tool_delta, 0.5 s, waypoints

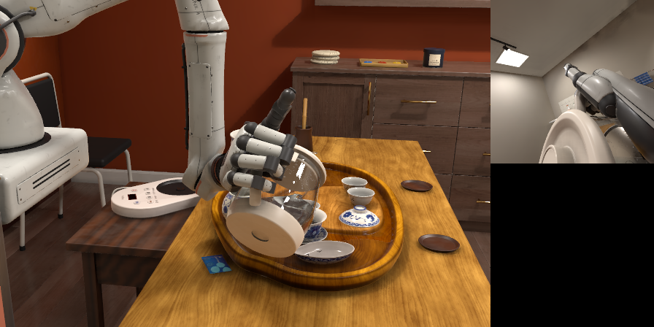R 116 271 881, 88 5 -48, -34 -66 -67, 0, tips 92 135 113, 31 60 82, 7 66 84, -18 76 96, -40 66 100. Camera 517, 0 30 95, 100 -1 0

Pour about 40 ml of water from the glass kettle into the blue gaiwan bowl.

R501502499502498501500t499500500i501503499m500501499r500500499l500501500
